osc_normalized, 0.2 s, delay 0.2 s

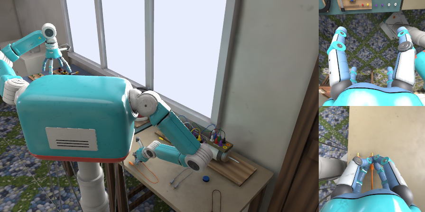R 223 -197 33, 51 49 -71, 15 -86 -49, 2, tips 0 -2 120, 5 0 122, 0 13 120, -13 0 120. L 406 259 474, 1 0 -100, 0 -100 0, 126, tips 0 73 123, 73 0 123, 0 -73 123, -73 0 123. Base. Camera -930 -368 1046, 86 4 -50, 5 -100 2

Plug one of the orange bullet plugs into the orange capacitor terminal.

[0.054, -0.267, 0.112, -0.334, -0.050, 0.120, 1.00, 0.000, 0.000, 0.000, 0.000, 0.000, 0.000, 0.000, 0.000, 0.000, 0.000, 0.000, 0.000, 0.000, 0.000, 0.000, 0.000, 0.000, 0.000, -1.00, 0.000, 0.000, 0.000, 0.000, 0.000, 0.000, 0.000, 0.000, 0.000, 0.000, 0.000, 0.000, 0.000, 0.000, 0.000]
